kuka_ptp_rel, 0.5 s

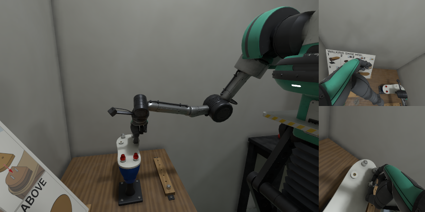R joints 18 16 -7 83 -20 -102 89, 466 -384 168, 0 0 -100, -2 -100 0, 8, tips 18 31 106, 18 62 108, 7 45 63, -10 42 56, -22 42 51. L joints 71 18 -25 100 57 -106 85, 499 31 646, -4 -73 -68, -93 -22 29, 96, tips 15 12 123, 21 -106 124, 4 -106 125, -13 -107 122, -28 -104 102. Torso joints 428. Base. Camera 514 262 494, -23 -94 -24, -97 23 2

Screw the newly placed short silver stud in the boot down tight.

R: PTP_REL {A1 -16.36, A2 20.90, A3 1.18, A4 14.48, A5 33.48, A6 34.83, A7 -45.89}
R: GRIP(13.7)
R: SET_thumb({thumb_x -0.6, thumb_y -2.8, thumb_z -1.3})
R: SET_index({index_x -1.1, index_y 3.8, index_z 0.1})
R: SET_middle({middle_x 0.0, middle_y -1.0, middle_z 6.1})
R: SET_ring({ring_x 0.5, ring_y 0.5, ring_z 3.5})
R: SET_little({little_x 0.6, little_y -2.1, little_z 2.9})
L: PTP_REL {A1 -0.06, A2 0.06, A3 0.05, A4 -0.14, A5 0.02, A6 0.10, A7 -0.16}
